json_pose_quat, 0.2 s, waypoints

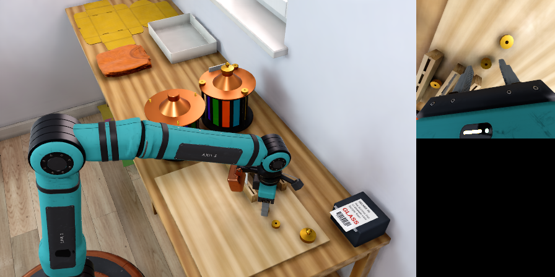R 659 -223 44, 0 1 -100, -73 -69 0, 58. Camera 84 -806 1072, 39 62 -68, 83 -56 -3
{"arm": {"position": [0.659, -0.223, 0.044], "rotation": [0.003, -0.918, 0.396, 0.001], "gripper": 0.058}}

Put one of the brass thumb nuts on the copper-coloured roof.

{"arm": {"position": [0.659, -0.223, 0.033], "rotation": [-0.001, -0.918, 0.396, 0.000], "gripper": 0.038}}
